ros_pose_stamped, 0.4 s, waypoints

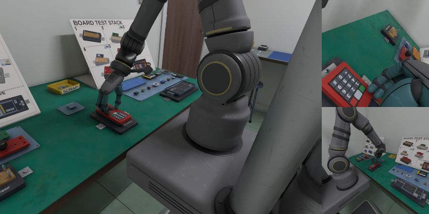R 368 60 44, 0 0 -100, -1 100 0, 25, tips 13 20 104, 18 57 105, 4 58 105. Base. Camera -38 381 341, 49 -72 -49, -80 -60 9
pose: {position: {x: 0.3679, y: 0.0603, z: 0.0443}, orientation: {x: 0.006, y: -1.000, z: 0.000, w: 0.000}}
gripper: {position: 0.0247}
thumb: {thumb_x: 0.0128, thumb_y: 0.0203, thumb_z: 0.1045}
index: {index_x: 0.0178, index_y: 0.0574, index_z: 0.1052}
middle: {middle_x: 0.0038, middle_y: 0.0577, middle_z: 0.1052}
base: {forward: 0.0000, left: 0.0000, turn_left: 0.000}

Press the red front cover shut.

pose: {position: {x: 0.3674, y: 0.0603, z: 0.0479}, orientation: {x: 0.006, y: -1.000, z: 0.000, w: 0.000}}
gripper: {position: 0.0402}
thumb: {thumb_x: 0.0128, thumb_y: 0.0095, thumb_z: 0.1042}
index: {index_x: 0.0178, index_y: 0.0689, index_z: 0.1049}
middle: {middle_x: 0.0030, middle_y: 0.0690, middle_z: 0.1049}
base: {forward: 0.0001, left: 0.0000, turn_left: 0.000}
